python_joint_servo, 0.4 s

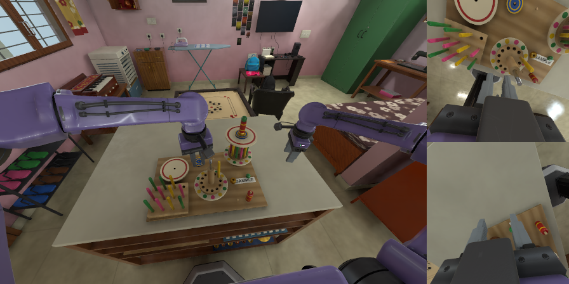R joints 148 60 23 101 -41 -88 157, 486 -399 183, 0 0 -100, -94 34 0, 48. L joints 136 12 59 96 -21 -86 98, 445 -4 263, 0 -1 -100, 15 -99 1, 21. Torso joints 782. Base. Camera 131 -12 661, 71 -10 -70, -14 -99 0
right.servo_j([2.588, 1.053, 0.394, 1.760, -0.718, -1.530, 2.737])
right.gripper.move(0.048)
left.servo_j([2.365, 0.209, 1.035, 1.672, -0.358, -1.493, 1.706])
left.gripper.move(0.021)
torso.move(0.782)
base.move(0.000, 0.000, 0.000)

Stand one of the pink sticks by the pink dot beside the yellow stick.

right.servo_j([2.590, 1.052, 0.394, 1.760, -0.716, -1.533, 2.738])
left.servo_j([2.266, 0.426, 0.933, 1.932, -0.661, -1.324, 1.529])
torso.move(0.781)
base.move(0.000, 0.000, -0.001)
